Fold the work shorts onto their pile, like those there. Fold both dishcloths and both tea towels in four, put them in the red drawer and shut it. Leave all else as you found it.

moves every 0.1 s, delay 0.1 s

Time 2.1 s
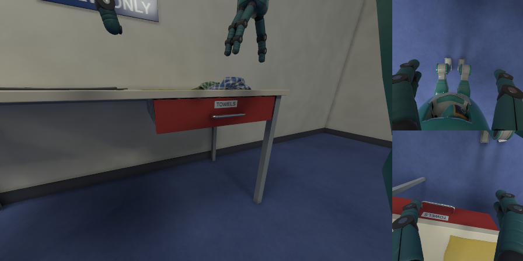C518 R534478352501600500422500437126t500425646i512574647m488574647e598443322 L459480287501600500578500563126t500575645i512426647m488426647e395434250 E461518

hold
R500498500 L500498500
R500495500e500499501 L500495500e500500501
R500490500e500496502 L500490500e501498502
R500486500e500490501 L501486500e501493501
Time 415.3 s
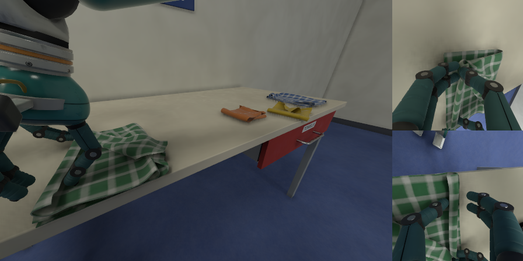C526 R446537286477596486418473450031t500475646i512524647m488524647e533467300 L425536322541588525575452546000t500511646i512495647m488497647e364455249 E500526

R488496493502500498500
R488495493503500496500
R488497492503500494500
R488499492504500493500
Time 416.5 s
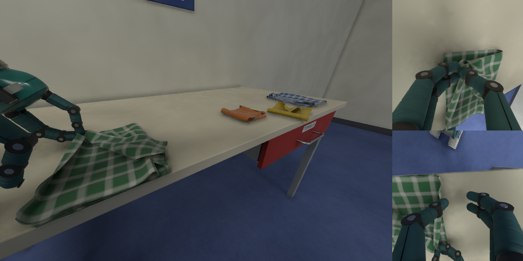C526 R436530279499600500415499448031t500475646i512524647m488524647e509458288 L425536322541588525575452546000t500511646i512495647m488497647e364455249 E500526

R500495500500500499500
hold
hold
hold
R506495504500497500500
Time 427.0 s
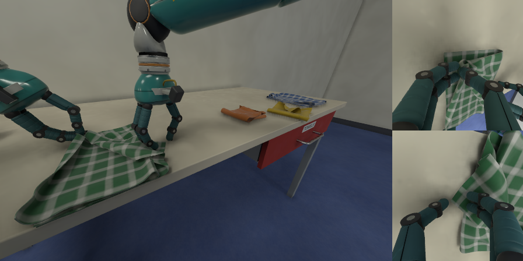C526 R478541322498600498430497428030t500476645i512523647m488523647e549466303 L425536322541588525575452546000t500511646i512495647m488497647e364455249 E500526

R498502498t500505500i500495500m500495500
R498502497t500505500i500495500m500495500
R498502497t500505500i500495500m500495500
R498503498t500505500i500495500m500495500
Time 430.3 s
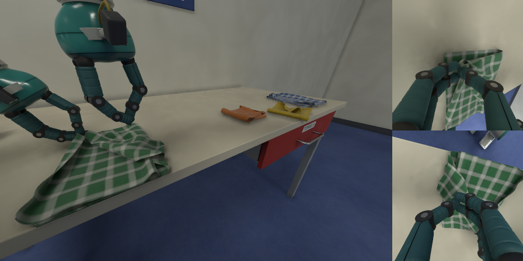C526 R466521307507599509434512426000t500495645i512503646m488503646e535451299 L425536322541588525575452546000t500511646i512495647m488497647e364455249 E500526

R486502478503498496500i500499500
R486502477503498497500i500499500
R487504478504497497500i500499500
R488506479504497497500
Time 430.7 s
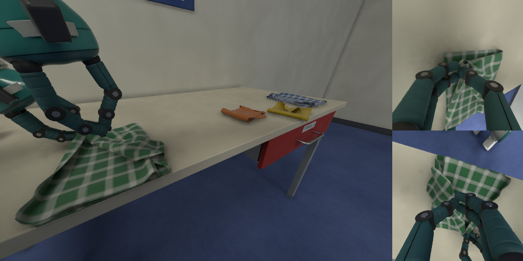C526 R460522297512598515437519424000t500495645i512503647m488504646e525450296 L425536322541588525575452546000t500511646i512495647m488497647e364455249 E500526

R489511480504498497500i500500499
R490514481505497496500t500501500
R490517482505497496500
R491519483504498497500t500502499i500499500
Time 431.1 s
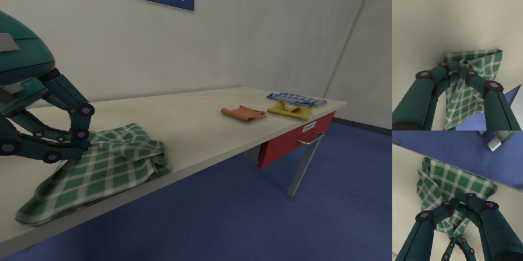C526 R456526290517596522441527424000t500495646i512504646m488504647e518451292 L425536322541588525575452546000t500511646i512495647m488497647e364455249 E500526

R492520485503499497500
R493518488503500498500t500501499
R494514492503500499500
R497509495
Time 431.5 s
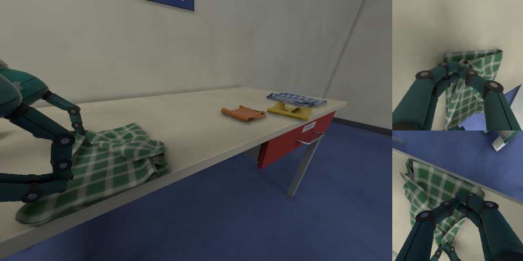C526 R452534284520594527443534425000t500495645i512504646m488504647e509455287 L425536322541588525575452546000t500511646i512495647m488497647e364455249 E500526

R499505498t500502499
R500502500500500500500
R500500500
hold
hold
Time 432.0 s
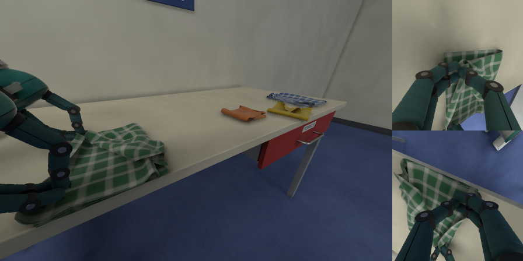C526 R452536283520594528444534425000t500495645i512504646m488504647e508457286 L425536322541588525575452546000t500511646i512495647m488497647e364455249 E500526

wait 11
R500499500
R500492501497500502500t500499500i500501500m500501500
R500483503494500504500t500490501i500510501m500510501
R501476505491500506500t500482500i500519500m500515500
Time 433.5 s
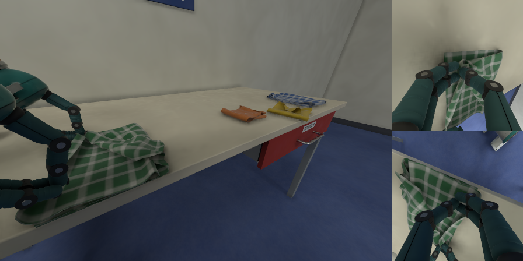C526 R452532284517596524443529424000t500492646i512506647m488506647e511455288 L425536322541588525575452546000t500511646i512495647m488497647e364455249 E500526

R502474507489500508500t500482500i500519500m500519500
R505479510491499507500
R509487514493498505500t500494500
R513490520495499504500
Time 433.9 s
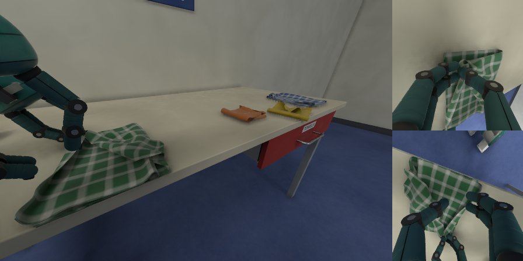C526 R453524287508599512442514420031t500475646i512523647m488523647e519453293 L425536322541588525575452546000t500511646i512495647m488497647e364455249 E500526

R519492526496499503500
R523493529496498502500
R525495531496498502500
R525497531496498503500
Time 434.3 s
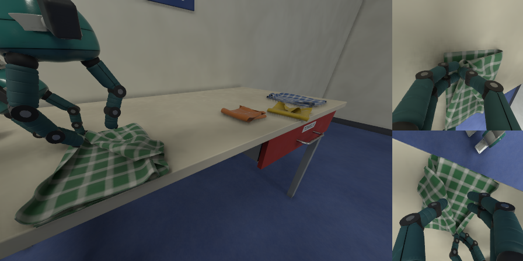C526 R463520300503600504443505418034t500474646i512525647m488525647e535453300 L425536322541588526575452546000t500511646i512495647m488497647e364455249 E500526

R524499530496498503500
R522501528e524500504
R521504525
R520509524
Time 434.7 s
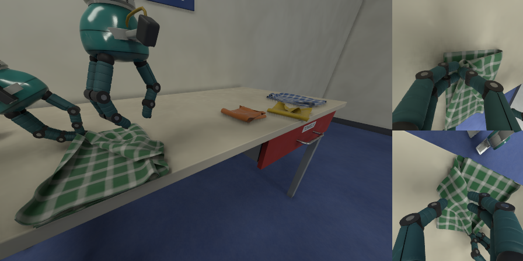C526 R472521311500600500445500417034t500474646i512525647m488525647e545454302 L425536322541588526575452546000t500511646i512495647m488497647e364455249 E500526

R520513523
R516510518
R510507511
R504504505
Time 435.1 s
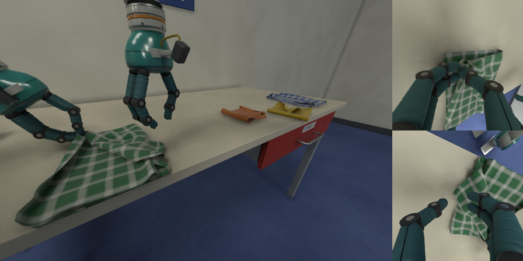C526 R480526320500600500445500417034t500474646i512525647m488525647e552457303 L425536322541588525575452546000t500511646i512495647m488497647e364455249 E500526

R501501502
hold
hold
R498504501501503499500
R497510503502505499500
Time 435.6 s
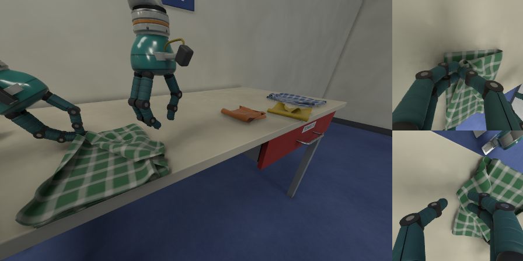C526 R480526320500600500445500417034t500474646i512525647m488525647e552457303 L425536322541588525575452546000t500511646i512495647m488497647e364455249 E500526

R496516503503508498500
R496520503504510497500
R497523502503507497500
R498522501502504499500
